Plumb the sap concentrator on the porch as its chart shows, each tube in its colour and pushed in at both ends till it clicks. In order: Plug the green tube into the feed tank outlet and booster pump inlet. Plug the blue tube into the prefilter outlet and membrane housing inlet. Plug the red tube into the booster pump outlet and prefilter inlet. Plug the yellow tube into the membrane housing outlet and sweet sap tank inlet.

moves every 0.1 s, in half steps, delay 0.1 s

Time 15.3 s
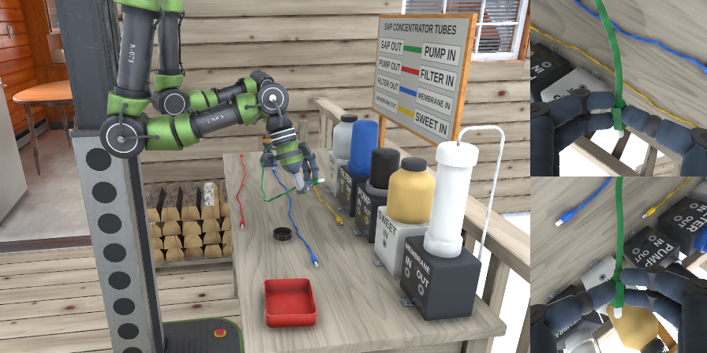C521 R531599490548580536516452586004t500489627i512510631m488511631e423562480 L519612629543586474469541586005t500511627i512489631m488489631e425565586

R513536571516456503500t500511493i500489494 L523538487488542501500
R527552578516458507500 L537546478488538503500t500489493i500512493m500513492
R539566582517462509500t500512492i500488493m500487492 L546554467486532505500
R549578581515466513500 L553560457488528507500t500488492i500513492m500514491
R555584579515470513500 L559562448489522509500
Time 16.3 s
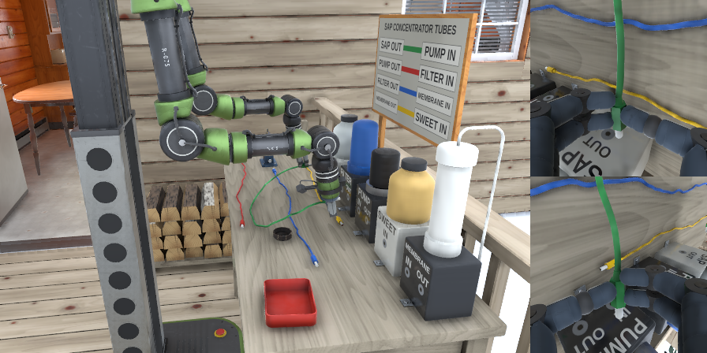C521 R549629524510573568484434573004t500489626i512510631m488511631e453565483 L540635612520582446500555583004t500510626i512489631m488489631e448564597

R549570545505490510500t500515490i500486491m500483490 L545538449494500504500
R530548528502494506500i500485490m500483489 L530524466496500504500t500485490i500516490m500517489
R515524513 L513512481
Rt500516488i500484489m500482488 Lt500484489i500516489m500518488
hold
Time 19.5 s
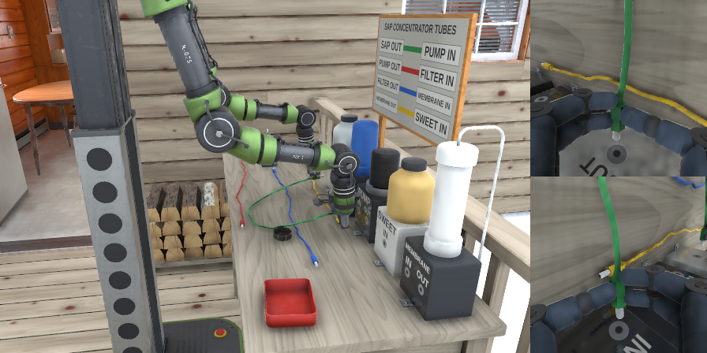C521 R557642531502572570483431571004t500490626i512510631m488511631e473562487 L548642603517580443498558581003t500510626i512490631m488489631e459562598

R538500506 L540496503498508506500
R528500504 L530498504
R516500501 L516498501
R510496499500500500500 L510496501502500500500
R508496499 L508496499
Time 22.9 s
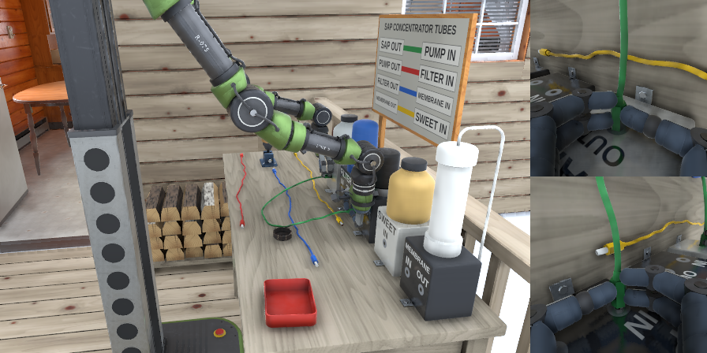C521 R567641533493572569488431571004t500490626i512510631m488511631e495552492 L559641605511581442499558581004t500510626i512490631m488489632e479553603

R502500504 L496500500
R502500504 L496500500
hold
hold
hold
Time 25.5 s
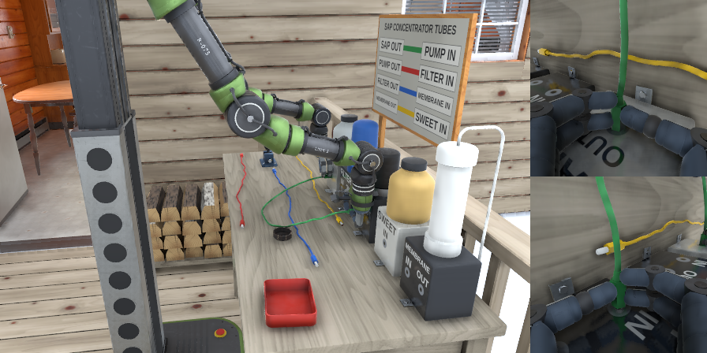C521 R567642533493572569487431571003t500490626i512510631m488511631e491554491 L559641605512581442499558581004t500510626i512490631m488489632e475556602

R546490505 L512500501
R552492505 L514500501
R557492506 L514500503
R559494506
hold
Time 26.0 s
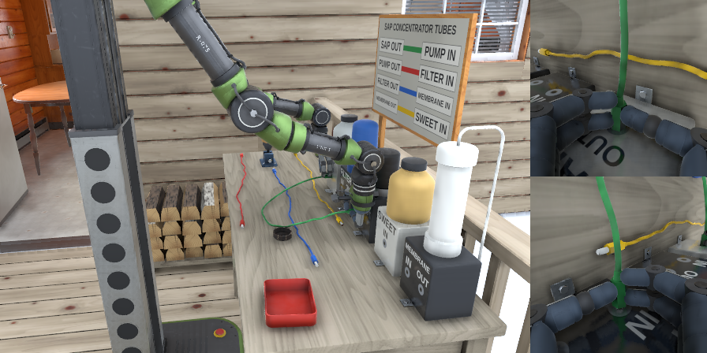C521 R567642532492573568487431572004t500490626i512511631m488511631e495552491 L559641605512581442500558581004t500510626i512490631m488489632e477554603

R510506499500500502500 L510506499500500502500 B500500500
hold
hold
hold
hold
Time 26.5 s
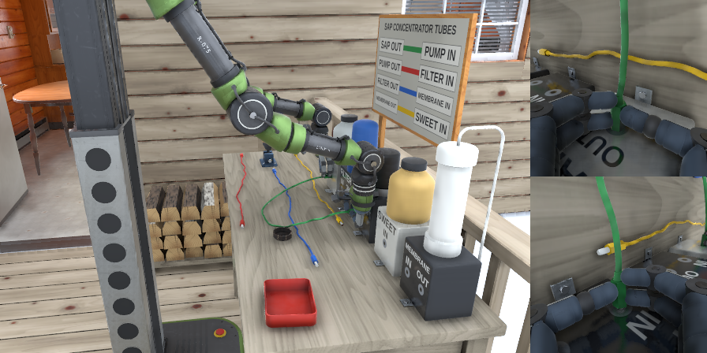C521 R567642532493573568487431572003t500491626i512511630m488512631e493553491 L559641605511581442499558581004t500510626i512490631m488489632e477554602

R506506502 L502504500
R500506500 L496504500
R498506500 L494504498
hold
hold
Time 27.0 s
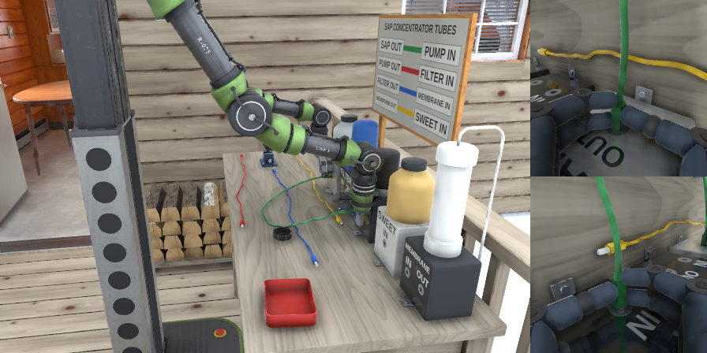C521 R567642532493573568487431572003t500491626i512511630m488512631e492553491 L559641605511581442499558581004t500510626i512490631m488489632e475555602

hold
R496506498
R494506498
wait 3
R488506499
R482506497
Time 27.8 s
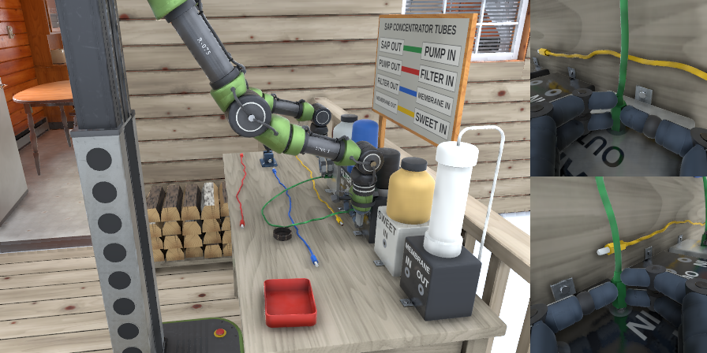C521 R567642532493573568487431572003t500491626i512511631m488512631e491554491 L559641605511581442499558581004t500510626i512490631m488489632e475556602

R470506496
R460506497
R456506495
R460502495
R470498496
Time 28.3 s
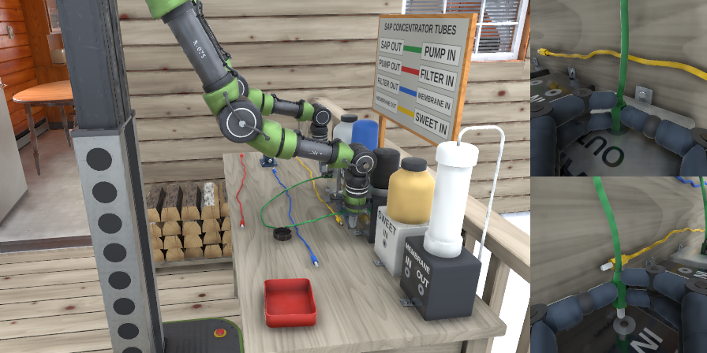C521 R561643532492573568488431572003t500490626i512510631m488512632e486557490 L559641605511581442499558581004t500510626i512490631m488489632e474556602

R478498497
R488498499
hold
hold
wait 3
R496498500
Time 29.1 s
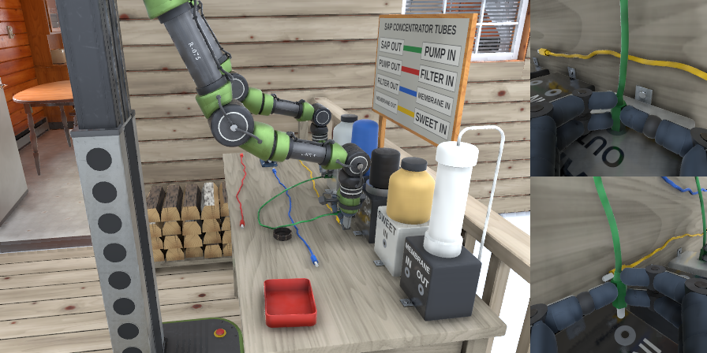C521 R557643531492573568488431572003t500491626i512510631m488512632e481559489 L559641605511581442499558581004t500510626i512490631m488489632e474556602

hold
hold
hold
hold
hold
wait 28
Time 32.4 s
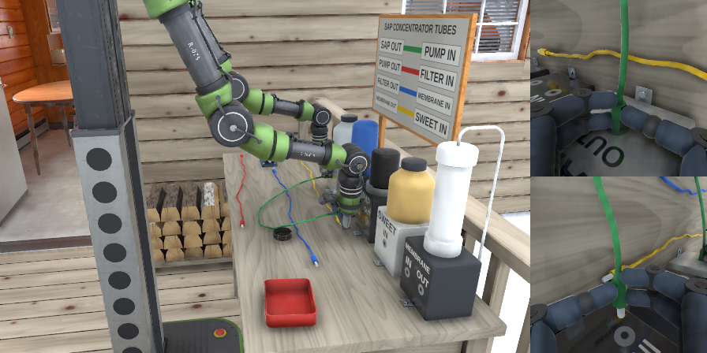C521 R557643531492573568488431572003t500490626i512510631m488512632e481559489 L559641605511581442499558581004t500510626i512490631m488489632e474556602

hold
hold
hold
hold
hold
hold
hold
hold
hold
hold
hold
hold
L492504499
L490504499
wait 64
Lm500522484
Lt500485489i500513490m500516488
Lt500500498i500500496m500502495
Lt500512503i500489499m500490498
L490504499t500515504i500487500m500488499
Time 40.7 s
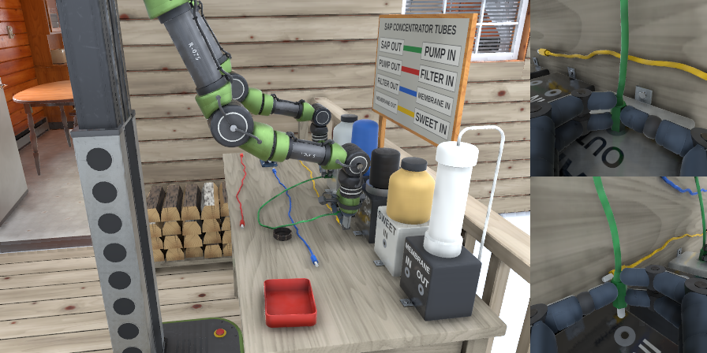C521 R557643531492573568488431572003t500490626i512510631m488512632e480559489 L559642605511581442499558581005t500510625i512489629m488488631e474556602

Lt500516505i500487502m500487500
Lt500507502i500494501m500494501
Lt500501501
L496496500t500499500
L491480513500498500500m500501500
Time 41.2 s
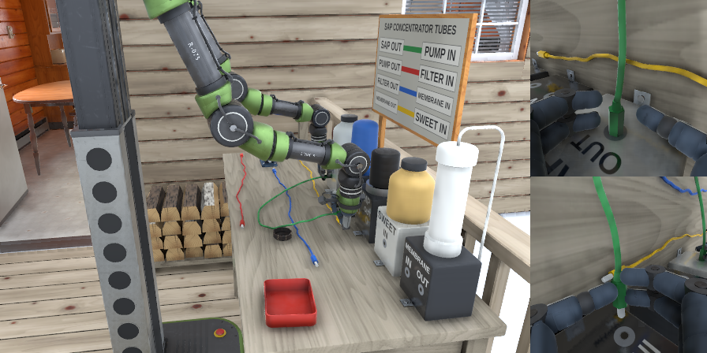C521 R557643531492573568488431572003t500490626i512510631m488512632e481559489 L558642605511581442499558581032t500525630i512477630m488476631e474556602

R498498500 L482464527500496498500
R494494506500502500500 L468460540502484498500
R491490511500502502500 L457468545506470498500
R491488515500504504500 L451478545508460498500
R491488515 L451482545508456498500
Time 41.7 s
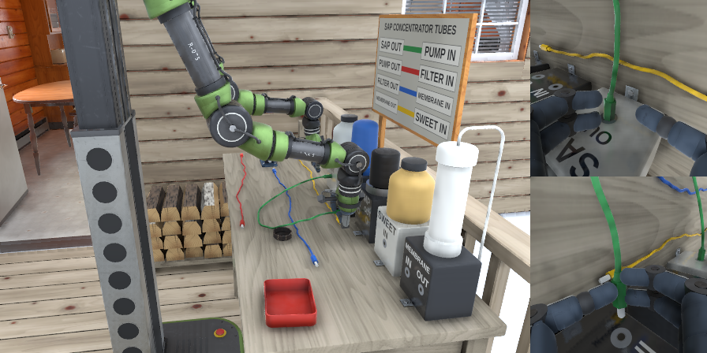C521 R557642533492572568489431572003t500490626i512510631m488512632e480559489 L553636612519582446490557582031t500525630i512477630m488477631e466559601

R493488512500502504500 L451484545508456498500
R493490510500502504500 L453484545508456499500
R493492508500502504500 L453486545508456499500
R494492506 L453486545508456499500
R494494504500500502500 L453486545508456499500
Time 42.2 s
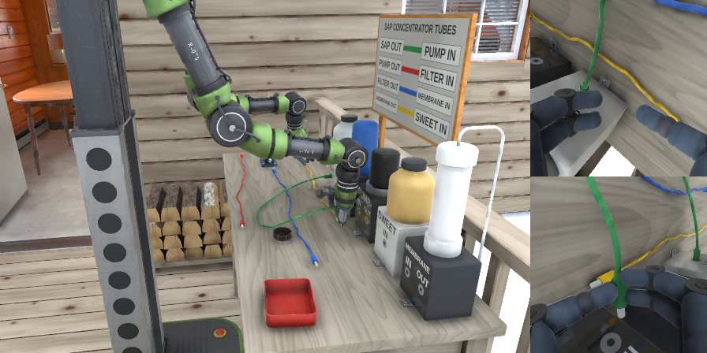C521 R555640535491572569493431572003t500490626i512510631m488512632e479559490 L542633623537585462461552576031t500525630i512477630m488477631e449564598

L453486545508456501500
R498500496500498502500t500519485i500481486 L453486545508456501500
R501502490500496502500t500516489i500483489m500481488 L453486545510456501500
R505504484500494500500t500514491i500485491m500483490 L455486545510458501500
R507506480500492498500 L457486543508458503500
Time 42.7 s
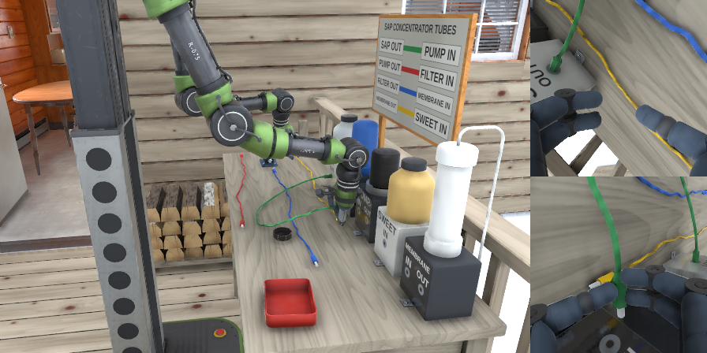C521 R555640535489572568493431572003t500490626i512510631m488511632e480559490 L533630633546587480439547564031t500525630i512477630m488477631e442565595

R507508478500492498500i500485490m500483489 L460488539506462504500
R507508478500492498500 L468490530506468504500
R503506484 L479494519504480502500
R501502490
hold
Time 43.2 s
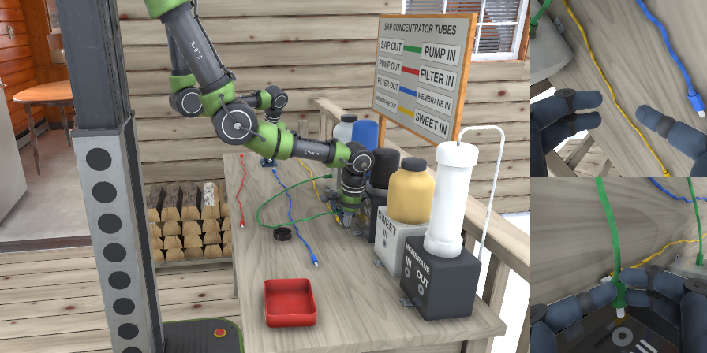C521 R557642531486572568488431571003t500490626i512510631m488511632e483558489 L526628640547588495425543549031t500525630i512477630m488477631e437565593

hold
R498498500
hold
hold
L496498498
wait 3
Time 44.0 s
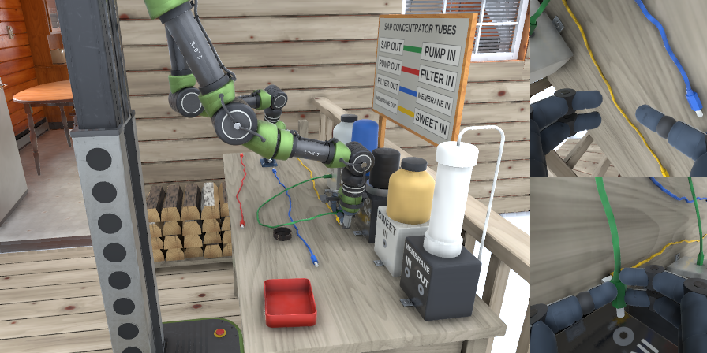C521 R557642531486572568488431571003t500490626i512510631m488511632e483558489 L526628640547588495425543549031t500525630i512477630m488477631e437565593

L498498498
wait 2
R506500502502506494500
R514500505503512488500
R519502509503516484500
R519502509501516484500
R518502507501512488500
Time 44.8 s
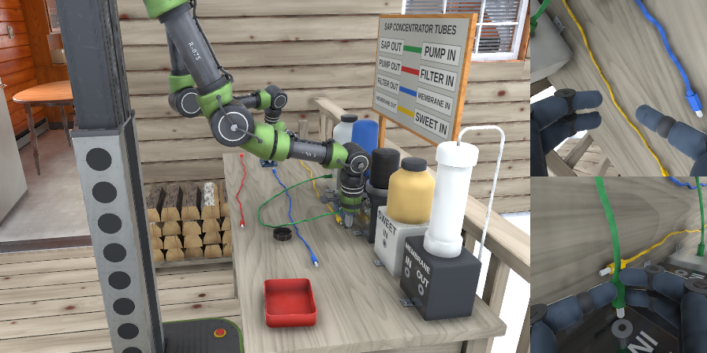C521 R560642532496572569488431571003t500490626i512510631m488511632e481559489 L526628640547588495425543549031t500525630i512477630m488477631e437565593

R518500503
R514498501
R512498499
R512498499
R514498499
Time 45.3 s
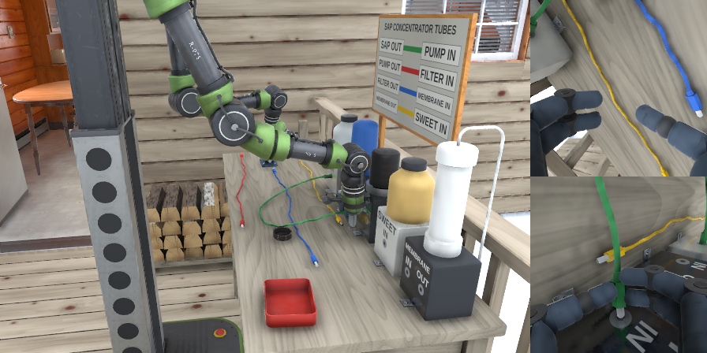C521 R563642533501572570488431571003t500490626i512510631m488511632e481558489 L526628640547588495425543549031t500525630i512477630m488477631e437565593

R516494497
R520492497
R518492497t500516488i500484489m500482488
Rt500518487i500483488m500480487
Rt500520484i500481486m500478485
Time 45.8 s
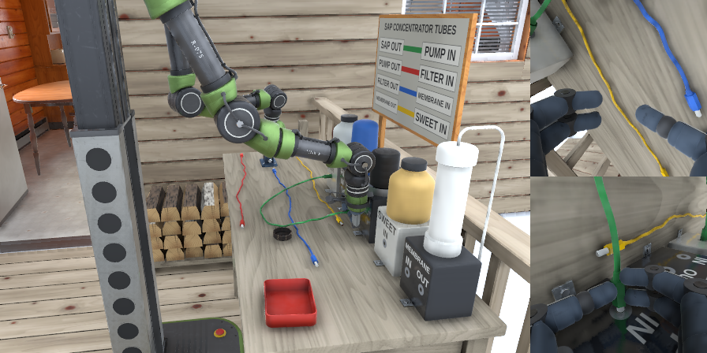C521 R566642532501572570488431571003t500490626i512510631m488511632e485557490 L525628640547588495425543549031t500525630i512477630m488477631e437565593

Rt500521483i500480485m500477484
hold
hold
R514494501
R520492503
R528490502500500498500
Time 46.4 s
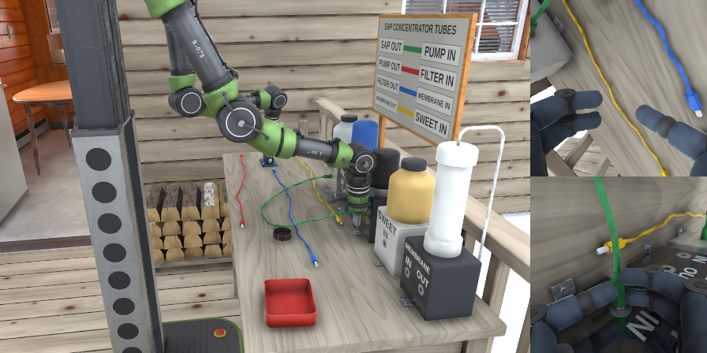C521 R566642532501572570488431571003t500490626i512510631m488511632e486557490 L526628640547588495425543549031t500525630i512477630m488477631e437565593

R536488502
R542488503
R546488503
hold
R536490504
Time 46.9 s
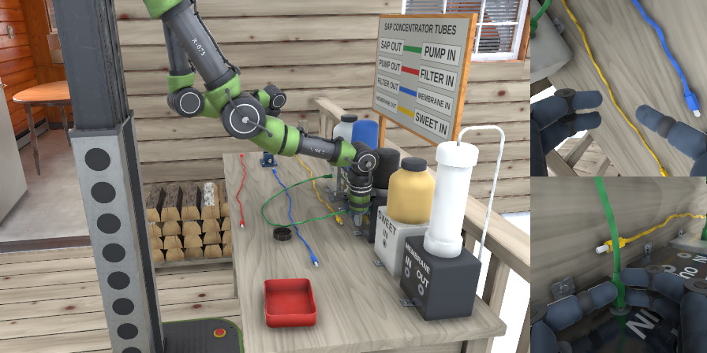C521 R567641532499572569488431572003t500490627i512510631m488511632e489555490 L525628640547588495425543549031t500525630i512477630m488477631e437565593

R520492503
R506496502
R500498502
R494500502
R494500504
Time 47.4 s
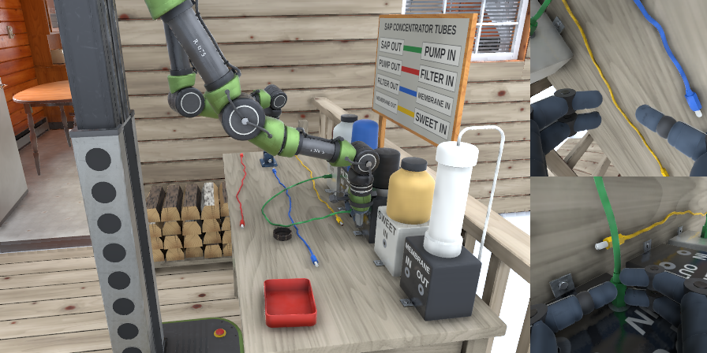C521 R568641532500572569488431571003t500490626i512510631m488511632e488556490 L526628640547588495425543549031t500525630i512477630m488477631e437565593

hold
hold
hold
hold
Ri500480486m500478484
Rt500514490i500488491m500485489
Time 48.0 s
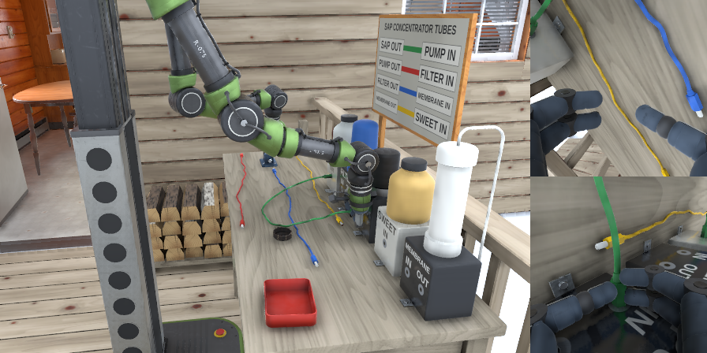C521 R568641532501572570488431571003t500490627i512509631m488511632e487556490 L526628640547588495425543549031t500525630i512477630m488477631e437565593

Rt500499498i500502497m500500495
Rt500488503i500512500m500511498
Rt500485504i500514501m500513499
Rt500484505i500513502m500512501
Rt500492502i500506501m500505501
R498500498t500499500i500502500
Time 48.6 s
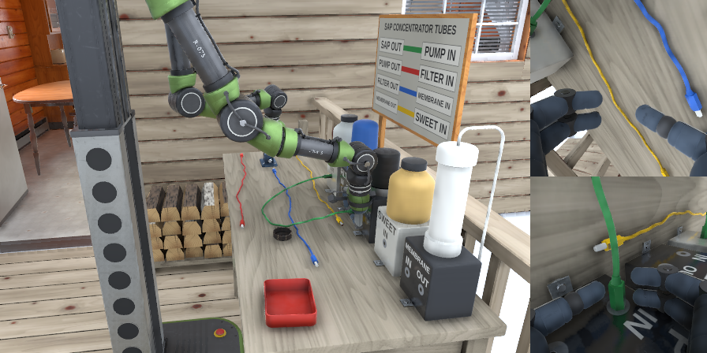C521 R567641533501572570488431571028t500477630i512521631m488522630e486556490 L526628640547588495425543549031t500525630i512477630m488477631e437565593

R498498494
R493482480500502500500
R486466465498506500500 L496500502500498500500
R475464455494516498500 L492504506502494502500
R467474456490530499500 L487508511502488504500
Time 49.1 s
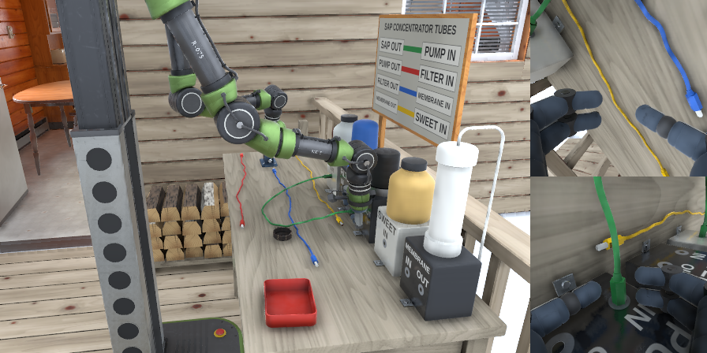C521 R567639530502572569489431572031t500475630i512523631m488523631e483558489 L526628640547588495424543549031t500525630i512477630m488477631e437565593

R461484458488538497500 L485512513504484506500
R461488460488542497500 L483512515504484506500
R463490460486542497500 L485514515504484506500
R465492460486542499500 L485514515504484506500
R464496462486542501500 L485514515504484506500
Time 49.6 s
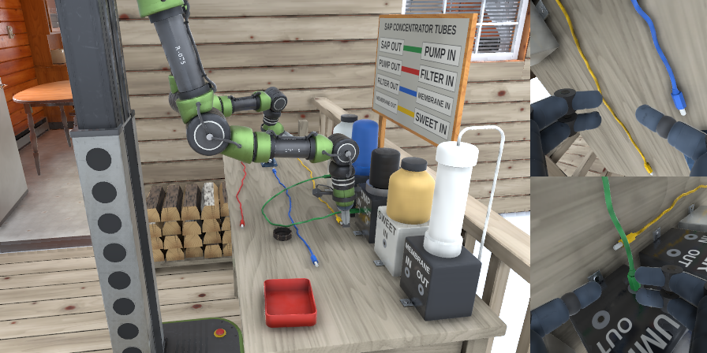C521 R560635521521578559508438578031t500475630i512523631m488523631e466563485 L523631643544590502418539542031t500525630i512477630m488477631e438565593

R464498462486542501500 L485512515504484506500
R464500462486542503500 L485512515504484506500
R464502462486542503500 L485512515502484504500
R466504464486542503500 L485512515502484504500
R466506464484542505500 L485514515502484506500
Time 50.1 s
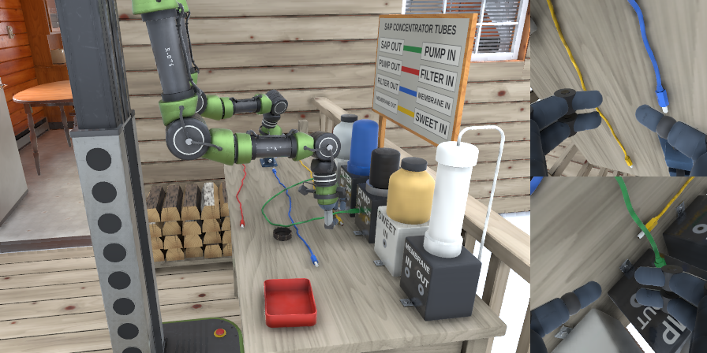C521 R552635511537584539536448577031t500475630i512523631m488523631e454565483 L520634647539592510412534532031t500525630i512477630m488477631e439565594

R466506464484542505500 L487514515504484506500
R466508464486542507500 L487512515504484506500
R466508464488542507500 L485512515502484506500
R466510464488542507500 L485512515502484506500
R466512464486542507500 L485514515502484506500
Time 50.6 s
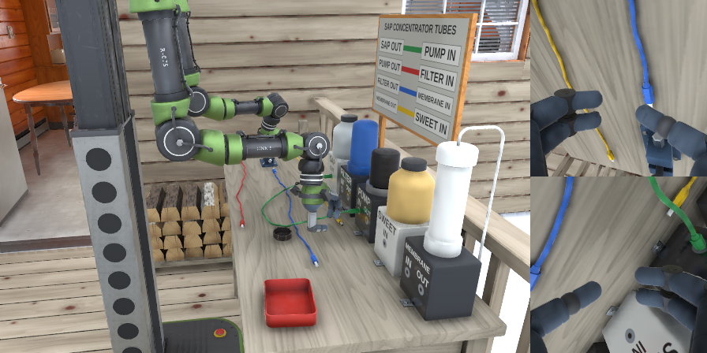C521 R546637504543588519559457568031t500475630i512523631m488523631e450565482 L517637651534593516407530522031t500525630i512477630m488477631e441565595

R468512464487542509500 L487514515502486506500
R468514464489542511500 L487514515502486506500
R470514464491542511500 L487512515502486506500
R470516464491542511500 L485514515502484506500
R470516464491542511500 L487512513502484506500
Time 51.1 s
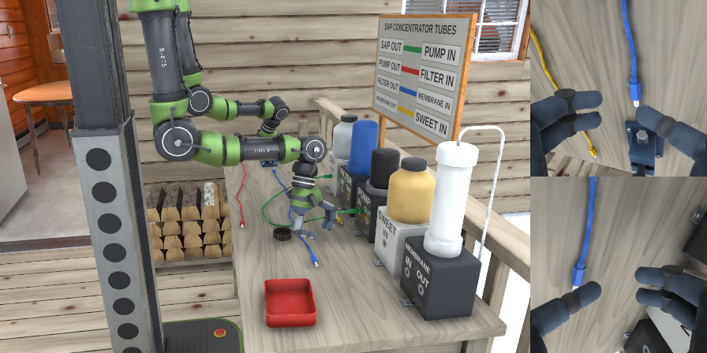C521 R539640495539592497581467549031t500475630i512523631m488523631e450565482 L514640654528594521404526512031t500525630i512477630m488477631e443565597

R472514468493536508500 L489512511500486506500
R476512473495528508500 L491508509500490504500
R485508483496518504500
hold
L498498500
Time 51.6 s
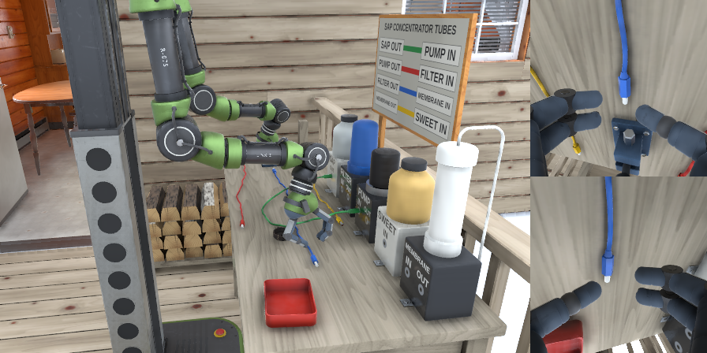C521 R533643488531594483592474528031t500475630i512523631m488523631e451565483 L512643657522595524403522503031t500525630i512477630m488477631e446564598

hold
hold
R502514500500500504500 L502514500500498504500
R504530498501502508500 L506532500501498508500
R506546498501502510500 L508546499501496508500
R506552498499502508500 L508550499501498508500
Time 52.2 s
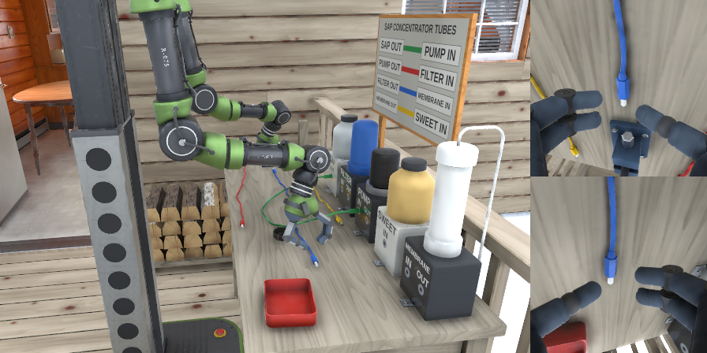C521 R533645488529594482593476527031t500475630i512523631m488523631e453565483 L512645657520595524402520502031t500525630i512477630m488477631e448564600

R502548500 L504548500
R498540500500500502500 L500540498
R498530500 L498530498
R496522498 L498520498
L500516498
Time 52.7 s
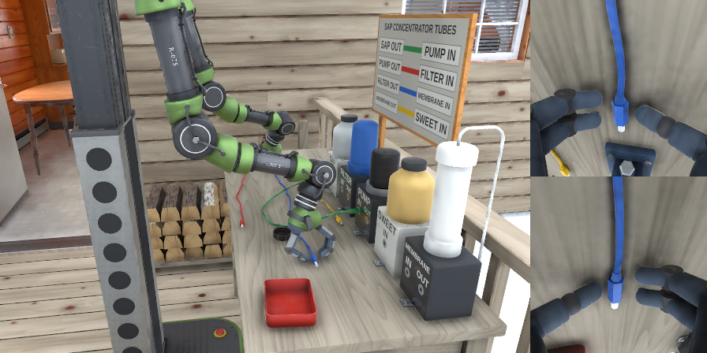C521 R534655488525595482594480526030t500477628i512523631m488523631e460564485 L513655657516596524401516502030t500524629i512477630m488477631e454562603

R502514500
Rt500495504 Lt500503503
Rt500494505 Lt500504504
Rt500494506
Rt500498505i500496500m500496500 Lt500500504i500504500m500504500
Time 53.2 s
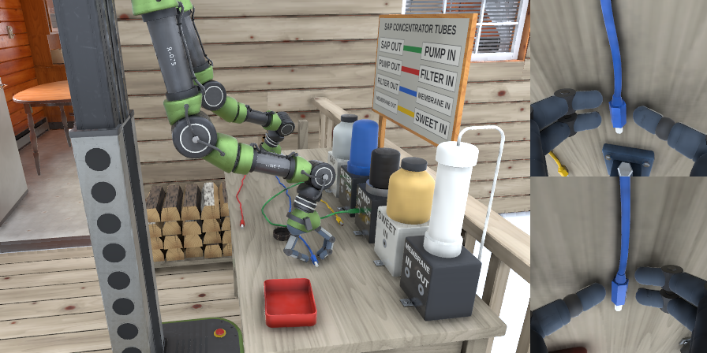C521 R534655488524595482595481526027t500479626i512523631m488523631e460564485 L513655657516596525401516502028t500522627i512477630m488477631e455562604

Rt500501504i500495500m500495500 L502512498t500498503i500505500m500505500
Rt500501503i500495500m500495500 Lm500505500
Rt500501503i500495500m500495500 Lt500498502i500505500m500505500
Rt500501503i500495500m500495500 Lt500498502i500505500m500505500
Rt500501503i500495500m500495500 Lt500498503i500505500m500505500
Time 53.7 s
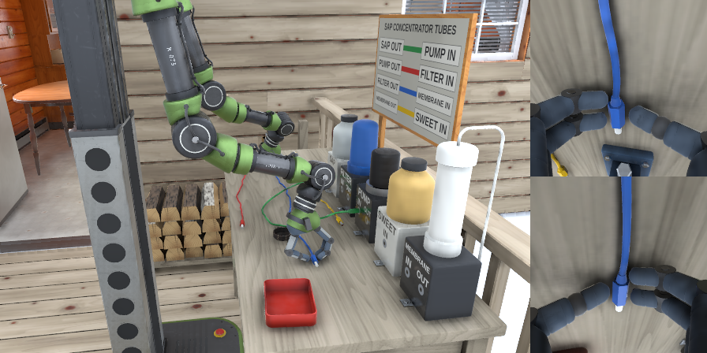C521 R533656488524595482595481526015t500484626i512516631m488516631e460564485 L512656657516596524401516502016t500517627i512484630m488484631e455562604

Rt500501504i500495500m500495500 Lt500499503i500505500m500505500
Rt500501503i500495500m500495499 Lt500499503i500505500m500505500
Rt500499503i500495500m500495499 Lt500499503m500505500
Rt500500501i500497499m500497498 Lt500503503i500499501m500502500
R500504500 L500504498t500500501i500502499m500502498
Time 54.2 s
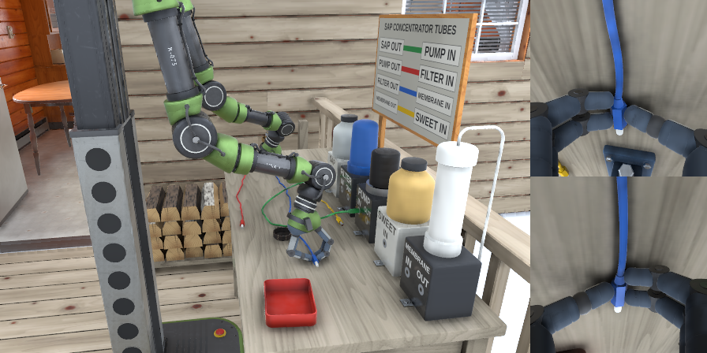C521 R534656488525595482594480526008t500487627i512513631m488512631e460564485 L513656657516596524401516502009t500513627i512487630m488489631e455562604

R500480500500498496500m500497499 L500480498500500496500t500499500i500503499m500503498
R502450498501496492500t500501501m500497499 L500450496499502492500
R513420485501490490500i500497499 L501416478501508490500
R522404471503484490500t500503499m500497499 L497396454501514488500t500497499
R530400460503478490500t500504498i500497498m500496498 L498388434503520488500t500496498i500502499m500503499
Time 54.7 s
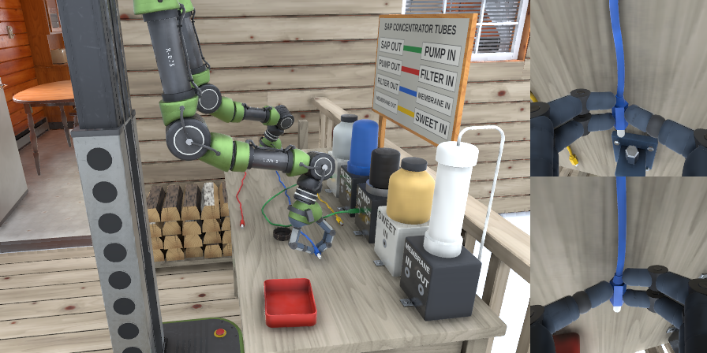C521 R537645486530594485592475531008t500486628i512512630m488511630e454565483 L514644654522595524402521505008t500514628i512489630m488490630e446564598

R533402454503474492500t500505498i500496498 L499388424503522488500
R533408452503470492500m500495498 L501392420503524490500t500496498i500503499m500504498
R533412450501468492500t500505497i500495498m500495497 L501398418503526490500i500503499m500505498
R529418448500466494500t500506497m500494497 L501402414503528488500t500496498i500504498m500506497
R525422444500462494500i500495498 L498408408505530486500t500495498
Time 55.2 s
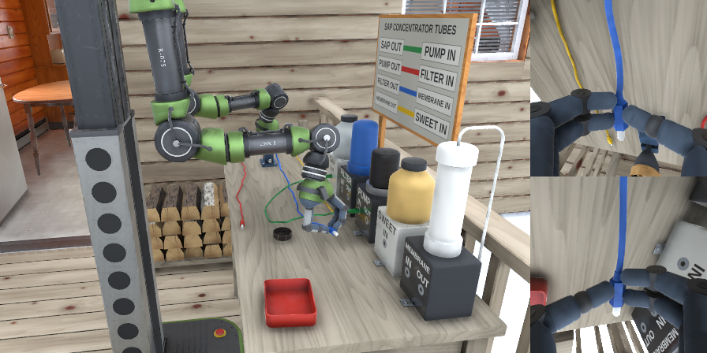C521 R544626477538592494582469548005t500488627i512510630m488511631e451565482 L514623639533592522406528521006t500512627i512490630m488490631e434565591

R520430441498460494500t500506497m500493496 L496414402505534484500t500494497i500505498m500506496
R516438437498458494500t500506497i500494497m500492496 L496420400505536484500m500507496
R514450437498456496500t500507497 L498430400503538484500t500494497
R512460437496456498500t500507496i500493496m500491495 L500442400503538486500t500493497i500506497m500508496
R512472437494454498500 L502454402501540486500t500493496m500509495
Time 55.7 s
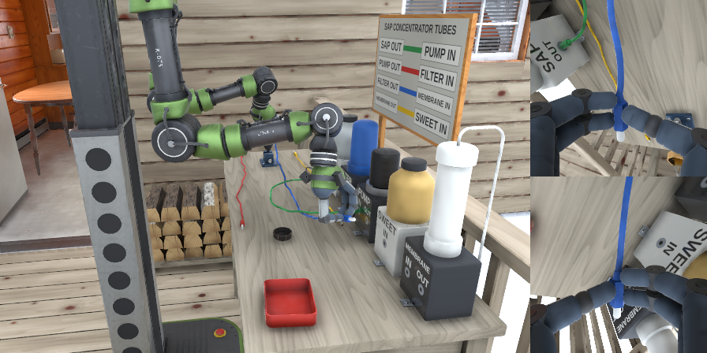C521 R548612465541591506563467571004t500489627i512510630m488511631e451565481 L515605617548587515419537545005t500511627i512490630m488490631e419564589

R510480439494454498500t500508495i500492495m500490494 L502464406499540486500
R508490439494454498500 L504472410497542486500t500492496i500508496m500510494
R506500441492456501500 L506482411495542486500
R507510445492456501500t500510494i500491495m500489493 L511492413491544489500t500491495i500508495
R509518449490458503500 L515500415489544491500m500511493
